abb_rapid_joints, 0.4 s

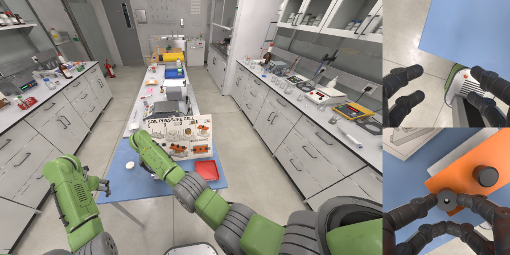R joints -40 33 34 33 136 124 -60, 516 166 92, 0 -1 -100, -55 -84 1, 18, tips 19 -16 145, 18 18 145, -18 4 140, -18 -5 140. L joints 33 -27 82 56 123 144 -161, 399 408 108, 0 0 -100, 33 -94 0, 56, tips 18 37 147, 18 -36 146, -18 -36 146, -18 36 146. Torso joints 766. Base. Camera 116 -8 769, 73 -9 -68, -12 -99 0
T_ROB_R: MoveAbsJ [-40.0,32.6,34.4,32.9,136.2,124.5,-60.2], vmax, fine, tool0;
T_ROB_R: g_MoveTo 18.5;
T_ROB_R: Set_thumb [19.0,-16.1,144.5];
T_ROB_R: Set_index [18.4,18.4,145.5];
T_ROB_R: Set_middle [-18.4,3.9,140.1];
T_ROB_R: Set_ring [-18.4,-4.7,140.4];
T_ROB_L: MoveAbsJ [33.4,-27.0,82.3,55.5,122.9,144.3,-161.4], vmax, fine, tool0;
T_ROB_L: g_MoveTo 56.5;
T_ROB_L: Set_thumb [18.4,36.6,146.6];
T_ROB_L: Set_index [18.4,-35.8,146.5];
T_ROB_L: Set_middle [-18.4,-35.8,146.5];
T_ROB_L: Set_ring [-18.4,35.8,146.4];
Set_torso [766.2];
Set_base [0.0,0.0,0.0];

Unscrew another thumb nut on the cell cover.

T_ROB_R: MoveAbsJ [-39.3,27.6,42.5,28.9,137.1,122.9,-103.1], vmax, fine, tool0;
T_ROB_R: g_MoveTo 4.0;
T_ROB_R: Set_thumb [18.5,-3.7,138.6];
T_ROB_R: Set_index [18.9,-0.7,135.5];
T_ROB_R: Set_middle [-18.4,-9.1,132.1];
T_ROB_R: Set_ring [-18.4,8.8,132.4];
T_ROB_L: MoveAbsJ [33.4,-25.4,78.2,59.0,121.4,146.3,-163.0], vmax, fine, tool0;
T_ROB_L: g_MoveTo 56.8;
T_ROB_L: Set_thumb [18.4,36.3,146.2];
T_ROB_L: Set_index [18.4,-36.2,146.5];
T_ROB_L: Set_middle [-18.4,-36.2,146.5];
T_ROB_L: Set_ring [-18.4,36.2,146.5];
Set_torso [770.4];
Set_base [0.1,0.0,0.0];
